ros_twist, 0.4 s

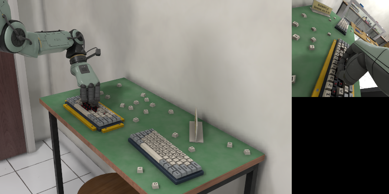R 393 298 26, 2 -5 -100, 40 -92 6, 0, tips 22 48 128, 25 63 130, 8 53 89, -13 49 79. Base. Camera 506 -1042 650, 6 91 -41, 100 -7 1

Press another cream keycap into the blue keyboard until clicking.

twist: {linear: {x: 0.000, y: 0.000, z: -0.046}, angular: {x: 0.00, y: 0.00, z: -0.07}}
gripper: {position: 0.000}
thumb: {thumb_x: 0.003, thumb_y: 0.010, thumb_z: -0.003}
index: {index_x: 0.004, index_y: -0.010, index_z: -0.003}
middle: {middle_x: 0.000, middle_y: -0.001, middle_z: -0.017}
ring: {ring_x: 0.000, ring_y: 0.000, ring_z: -0.014}
cmd_vel: {linear: {x: 0.000, y: 0.000}, angular: {z: 0.000}}
